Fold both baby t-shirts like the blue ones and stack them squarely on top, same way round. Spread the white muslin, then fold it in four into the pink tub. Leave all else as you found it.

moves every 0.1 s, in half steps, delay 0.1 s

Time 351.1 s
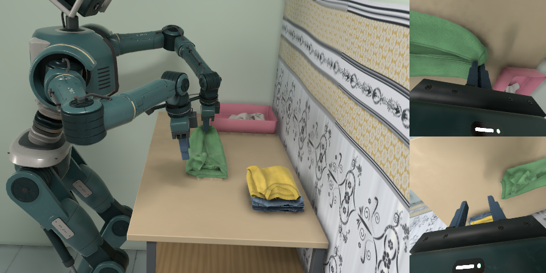C521 R491628535517597517499483598046e439581465 L507650643498595531494469595003e470570685

hold
hold
L501496497500500500509
L501490497500500500510
L501488497500500500503
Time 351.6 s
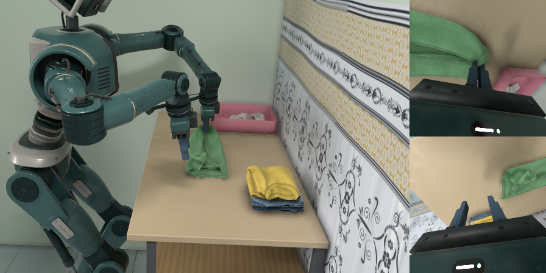C521 R491628535517597517499483598046e439581465 L507649643498595531494469595004e470570685

L499492498500500500505
L500494500497500499500
L499496503493500500524
L500496504490500499500
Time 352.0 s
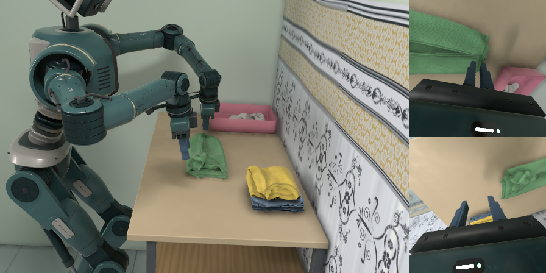C521 R491628535517597517499482598046e439581465 L507647642498595530494470595015e470569685

L500496507490502499500
L501490506488510500500
L502480503487520501500
L504470502487526501500
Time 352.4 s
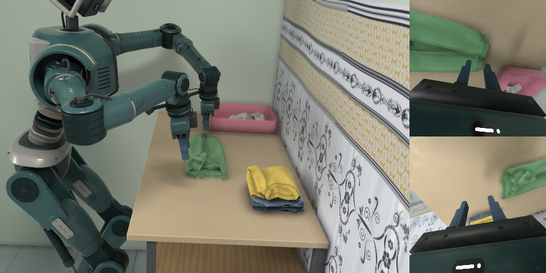C521 R491628535517597517499482598046e439581465 L507646644499597523496477597029e467569690

L504466502487526501500
L501474502491516501500
L501490502
hold
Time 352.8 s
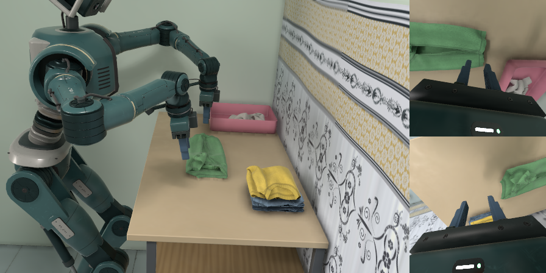C521 R491628535517597517499482598046e439581465 L508640644502599514512486598029e463567695

L500502500500500500500
R500500504 L500500500500504500500
R501502528499500498500 L504500502498516501500
R500504554497500495500 L509500504498528504500
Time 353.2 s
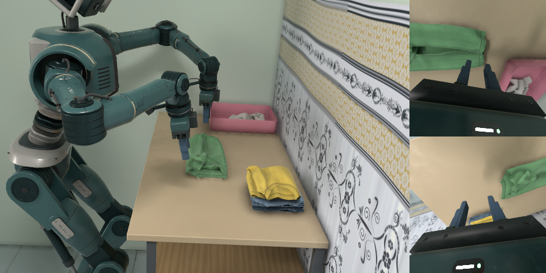C521 R491628536517597517499482598046e439581465 L508640644502599514513486598029e463568695

R501506567497500495500 L510502505498534504500
R501506567497500495500 L509502504498536504500e496496505
R500506566499500494500 L508500505497538502500
R500504566499500494500 L509500504497538502500
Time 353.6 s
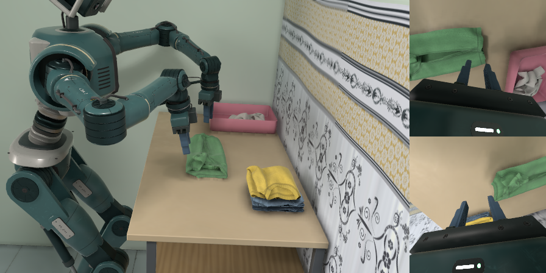C521 R491629550521597515498485599046e453583474 L510640645503599511539489591029e463568696

R502506564499500494500 L508502505498536504500
R504506563497500495500 L508502505498536504500
R503506562497498495500 L508502505497536502500
R501506563498498492500 L509502504497538502500
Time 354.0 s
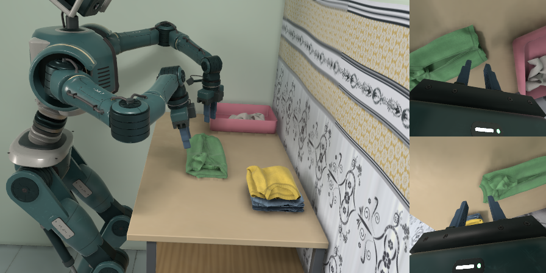C521 R492630561525596514498486599046e462585481 L511640646503600508559491580029e462569697

R502508560498500492500 L509504504498536504500
R501508558497500495500 L507504503498536504500
R502508557497500495500e539496560 L507502503497536502500
R501506558499500494500 L507502503497536502500e500498500
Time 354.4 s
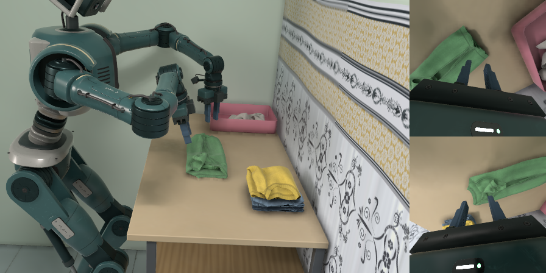C521 R492631574529595512497489599046e472586493 L513641647503600505579495562029e462570698

R501508556499500494500 L507504503499536503500
R501508556499500494500 L507504503499538503500
R502510553497500495500 L504504502497538502500
R502508553497500495500 L504502502497538502500
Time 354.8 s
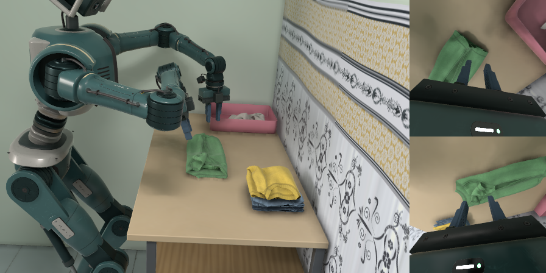C521 R493633586533594510496491599046e479586506 L514642647502600503592497539029e462571698

R502508550499500494500 L504504502498536504500
R501508548499500494497 L504504502498536504500
R501510548497498495497 L504504502498536501500
R501510548 L504502502497536499500
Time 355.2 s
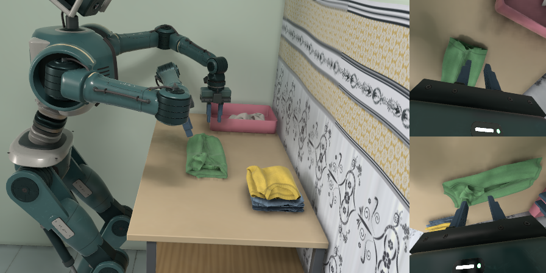C521 R493635596537593508496493600044e482586518 L515643648500600500599500513029e462572698

R502510546498498497500 L504504502498536497500e496498505
R502510546498500497500 L504506502498536497500
R502510546498500497500 L504506502498536497500
R504510545498498497500 L504506502499536498500
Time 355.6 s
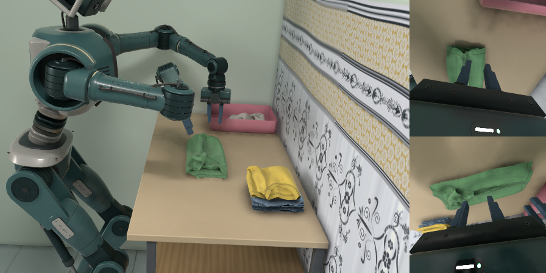C521 R494637606539592507495495600043e484587529 L516643648502600499599498486029e461573699

R503512543498498497497 L504506502499536498500
R502512541498500497500 L503506501499536498500
R501512544498500497500 L503506501496536498500
R503512543498498497500 L503506501496536498500
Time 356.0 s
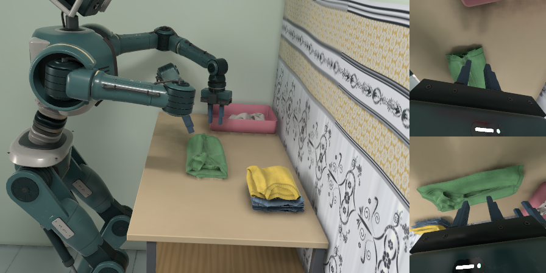C521 R494639615541591505495497600040e484588539 L517645649502600497592497461029e461574700

R503512543498498497500 L504508502498536497500
R502512541500500496497 L504508502499536498500e500502500
R501512539499500494500 L503508501499536498500e500502500
R502514538497498495500 L503508501498536497500e500500500
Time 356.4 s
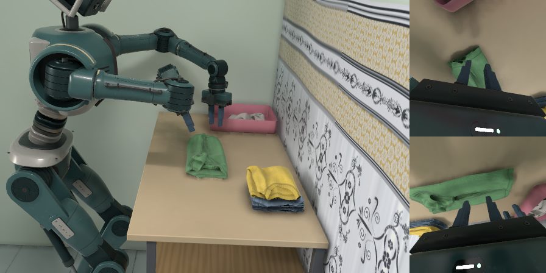C521 R495642624543590504494499600037e483588549 L517646649503600494579494438029e460576700

R504514537 L501510502498536497500e498508504
R504514537498498497497 L502508503498536497500e498510504
R503512536 L501508502499536498500e500504500
R501516537498500497500 L501510502497536499500
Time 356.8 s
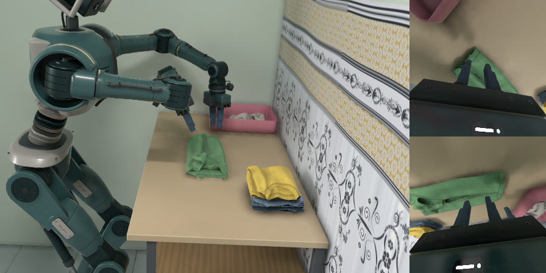C521 R496645633546589502493501600034e481590559 L518648649503600492557491418029e460577701

R504514533498500497500 L503510501496536498500
R502514534498498497500 L503510501498536497500
R503514531498498497500 L500510500498536497500
R503516531498500497496 L500510500499536498500
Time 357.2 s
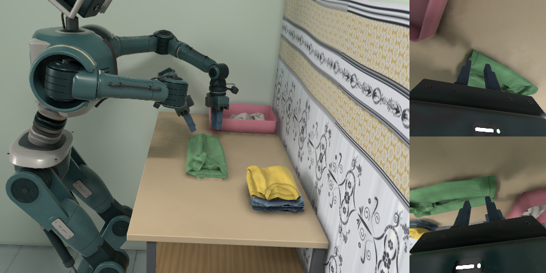C521 R496648639548588501493503600034e478591565 L518650650503599490537490408029e460578701

R503516531498500497500 L501512502499536498500
R503516528498498497500 L502510499498534497500
R503510517 L499506498499522498500
R501504506499500498500
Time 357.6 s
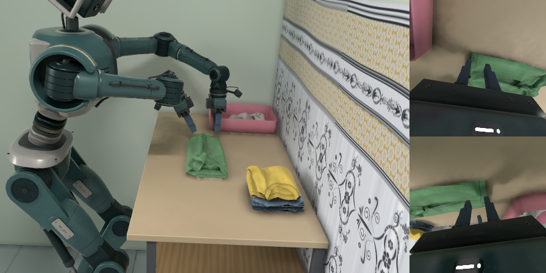C521 R497651646550587500492505600030e475592572 L518652650501599488512488401029e460580701

L500500500
hold
L500502500
R500510500 L500512500
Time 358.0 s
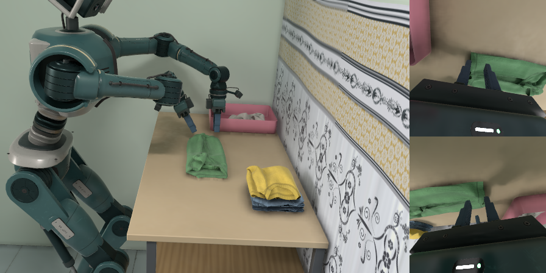C521 R497652646550586499492506600030e474592573 L518653650501599488508488401029e460580701

R499522503 L501522502
R498532504 L500532504e502506496
R498534504e490524504 L500536504
R498534504 L499534503
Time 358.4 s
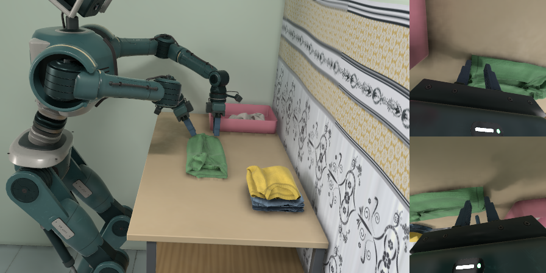C521 R497657647550586499492506600030e473594574 L518658650501599488508488401029e460582700

R498528504 L499530503
R499514503 L501516502
R500506500
hold
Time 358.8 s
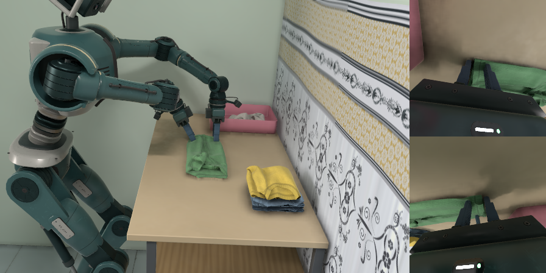C521 R496661647550586499492506600030e472598575 L518662651501599488508488401029e460584700

hold
R500502500 L500502500
R500504500 L500504500
hold
R500504500
L500502500
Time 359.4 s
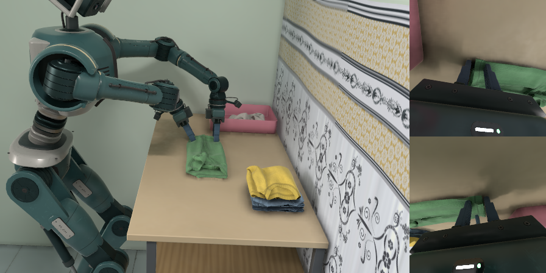C521 R496662647550586499492506600030e472598575 L518663651501599488508488401029e460584700

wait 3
L500504500
L500506500
hold
hold
R501504497501500502494 L499506498498500501495
R500504496501500502490 L501506497498500501490
R500504496 L500506493
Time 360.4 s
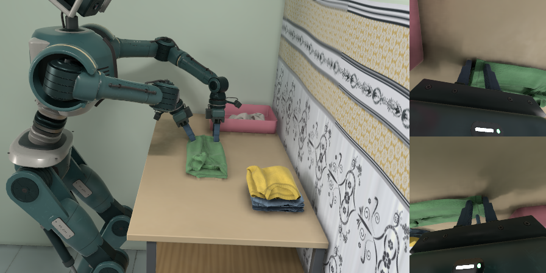C521 R496661647550586499492505600020e472598574 L518663650501599488508488401020e461585700

R501504497500500500494 L500504493500500500493
R501504495
R501504495500500500496 L499506498500500500496
R501504495 L500506496
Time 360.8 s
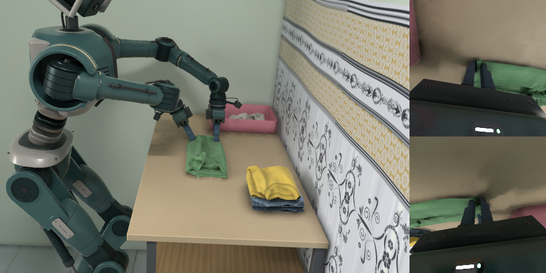C521 R496661646551586499492506600011e472598574 L518663649501599488508488401010e461585699

R501504495501500502497 L500506496500500500497
R501504495 L500506496
R501504495 L500506496
R501504495 L499506494
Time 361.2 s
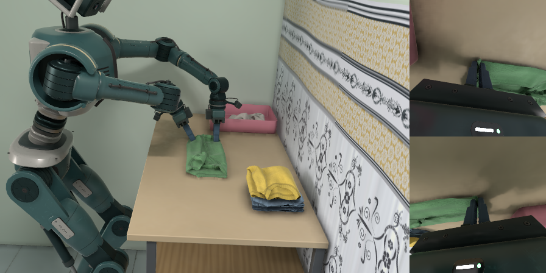C521 R496661645550586500492505600006e473598573 L518663649501599487508487401006e461585699

R503504493
R501504495
L499506498
hold
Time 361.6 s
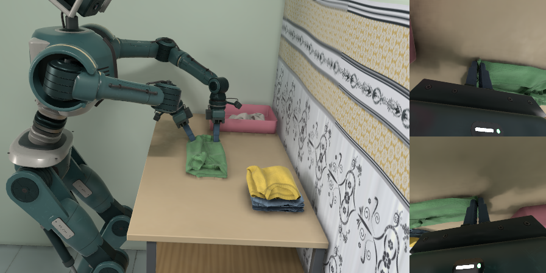C521 R496661645550586500492505600006e473598572 L518663648501599487508487401006e461585699

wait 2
R501492495 L501494497
R501482490500502500500 L500480493503502501500
R501472490500502500495 L500468488504502500495
R498464489500502500500 L502462487
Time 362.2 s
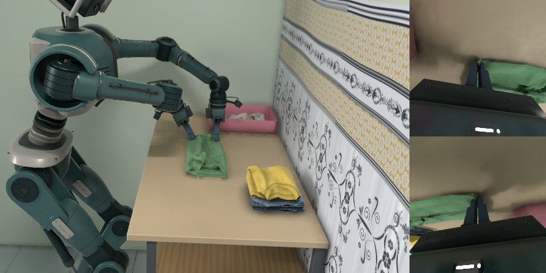C521 R497659643550586500492505600005e474597571 L518660647501599489507489401005e462584698

R500458488 L501458486504502500500
R501460486503502501500 L500458484507502500500
R501472490 L500470488
L501490497503500501500
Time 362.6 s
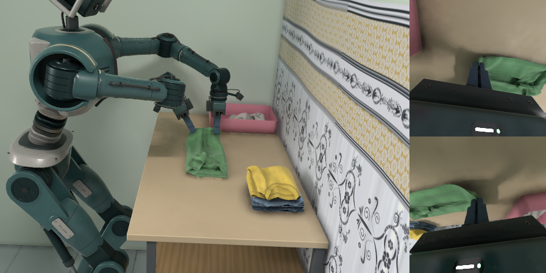C521 R497651641550586500493503600003e477592568 L518652644501600492506492400003e463580697

hold
L500502500
hold
hold
hold
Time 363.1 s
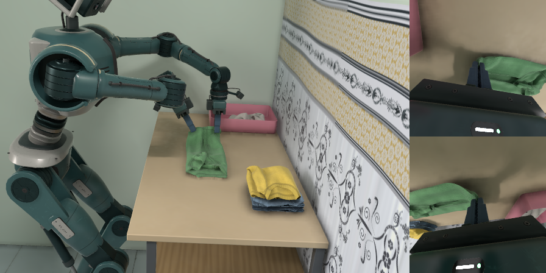C521 R497650641550587500494504600003e477592567 L518651643501600493506493400003e463579696

L499502498
hold
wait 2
R499482494504502500500 L501482495507500500500
R499466487510502501500 L501466486512502500500
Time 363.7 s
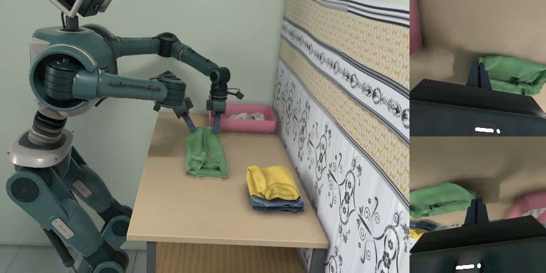C521 R497650641550587500494503600003e477592567 L518652643501600493506493400003e464579696

R501458478512502500500 L503456477514502501500e519462470
R500462474510502501500 L502460476514502501500e520466467
R499466472510502501500 L502464473515502502500e521472461
R500470469513502502500 L502468468515502502500
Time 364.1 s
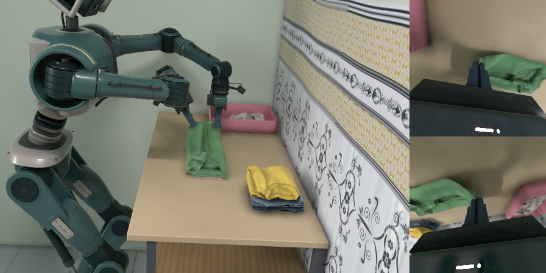C521 R496643637550586506495496600003e480589560 L518644639500600502505502400003e467573691

R500470465514500501500e513504445 L501470464517500501500
R500474462515500502500e512504439 L502474461518500498500
R500476458517502501500 L502474457519502500500
R500476453519502500500 L501476452519502500500
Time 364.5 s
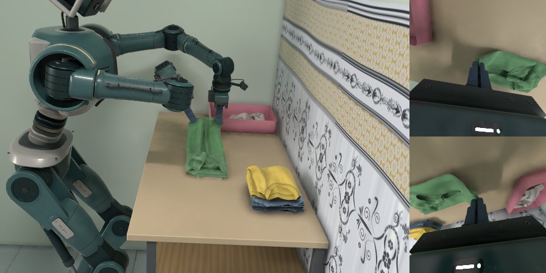C521 R496637630549586514496486599003e483588549 L519638632500599513505513401003e472569681

R499478449519502500500 L503478447519502500500
R501480443517502501500 L502480442519502500500
R500482439517500501500 L502482438519502500500
R500484439517500501500 L500484439516500500500
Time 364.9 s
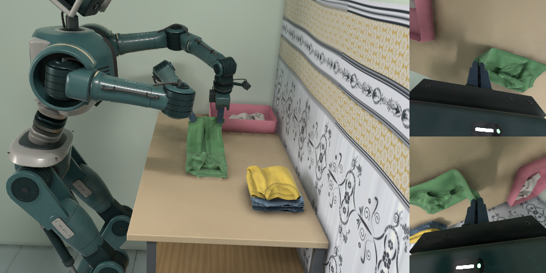C521 R496632619550583525497473596003e484588533 L519633621499596527503527404003e476567666

R499492461 L499490461512500500500
hold
L501502502
hold
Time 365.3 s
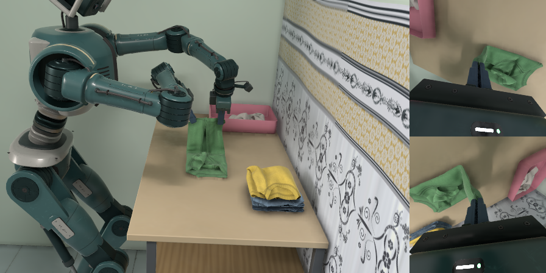C521 R496630611549581531497466594003e483589521 L519631613499594535503535406003e477566655

hold
hold
hold
R499500503 L501500502 B500499500
R499500505 L500500504 B500497500
